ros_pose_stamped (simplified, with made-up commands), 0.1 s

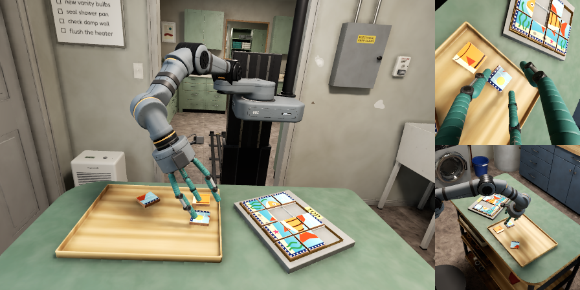R 545 -233 64, 6 49 -87, 11 86 50, 76. Base. Camera 1117 -240 475, -93 6 -37, 4 100 6
pose: {position: {x: 0.5450, y: -0.2330, z: 0.0641}, orientation: {x: 0.060, y: 0.965, z: 0.256, w: 0.016}}
gripper: {position: 0.0759}
base: {forward: 0.0000, left: 0.0000, turn_left: 0.000}

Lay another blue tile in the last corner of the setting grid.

pose: {position: {x: 0.5439, y: -0.2367, z: 0.0563}, orientation: {x: 0.053, y: 0.966, z: 0.254, w: 0.015}}
